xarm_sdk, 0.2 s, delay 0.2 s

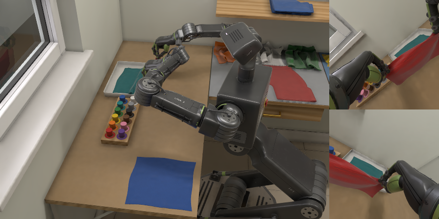R 521 -283 163, 29 5 -96, 95 7 29, 0, tips 13 42 122, 24 45 124, 7 55 123, -10 43 56, -22 42 51. L 477 -82 160, 27 -1 -96, -96 -6 -27, 0, tips 14 -45 121, 24 -43 123, 5 -55 123, -10 -43 56, -22 -42 51. Base. Camera -157 1264 1141, 30 -72 -62, -93 -38 -1
right.set_servo_cartesian([521.2, -283.3, 163.0, 163.1, -1.7, 94.5])
right.set_gripper_position(0)
right.move_thumb(13.0, 42.1, 121.9)
right.move_index(23.6, 44.8, 123.8)
right.move_middle(6.9, 55.3, 123.1)
right.move_ring(-9.8, 42.8, 55.8)
right.move_little(-21.8, 41.5, 51.0)
left.set_servo_cartesian([476.6, -81.7, 160.0, -164.5, -1.5, -87.0])
left.set_gripper_position(0)
left.move_thumb(13.7, -44.6, 120.9)
left.move_index(24.0, -43.3, 123.0)
left.move_middle(4.9, -54.6, 122.7)
left.move_ring(-9.7, -43.3, 55.7)
left.move_little(-21.8, -41.7, 50.9)
base.move(0.0, 0.0, 0.0)

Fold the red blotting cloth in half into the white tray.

right.set_servo_cartesian([567.8, -302.3, 167.9, 158.8, -1.8, 93.7])
right.move_thumb(17.8, 63.0, 112.1)
right.move_index(18.1, 32.8, 117.7)
right.move_middle(5.9, 46.8, 118.9)
right.move_ring(-9.9, 43.0, 55.4)
right.move_little(-21.5, 41.5, 51.0)
left.set_servo_cartesian([525.4, -102.1, 164.9, -159.9, -1.7, -87.9])
left.move_thumb(17.5, -61.1, 113.1)
left.move_index(18.9, -35.3, 118.7)
left.move_middle(5.1, -47.7, 119.6)
left.move_ring(-10.2, -42.9, 55.7)
left.move_little(-21.3, -41.3, 51.4)
base.move(-0.1, 0.0, 0.0)
